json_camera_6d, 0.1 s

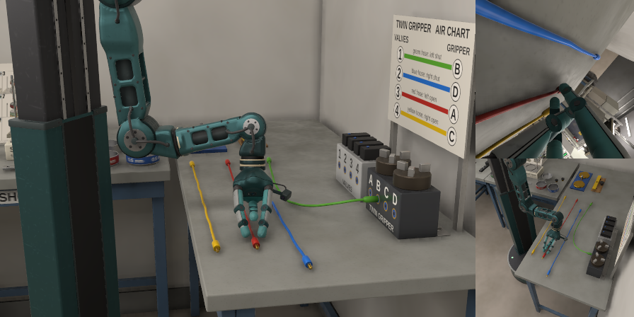R 35 154 1337, 0 80 -60, -1 -60 -80, 31, tips 0 35 135, 16 9 162, -15 9 161. Base. Camera 526, -1 -96 -27
{"arm": {"position": [0.035, 0.154, 1.337], "rotation": [1.000, -0.006, -0.005, -0.007, -0.604, -0.797], "gripper": 0.031, "thumb": [0.000, 0.035, 0.135], "index": [0.016, 0.009, 0.162], "middle": [-0.015, 0.009, 0.161]}, "base": [0.000, 0.000, 0.000]}

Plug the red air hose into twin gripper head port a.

{"arm": {"position": [0.035, 0.161, 1.339], "rotation": [1.000, -0.007, -0.003, -0.007, -0.603, -0.798], "gripper": 0.031, "thumb": [0.000, 0.036, 0.135], "index": [0.016, 0.009, 0.162], "middle": [-0.016, 0.009, 0.161]}, "base": [0.000, 0.000, 0.000]}
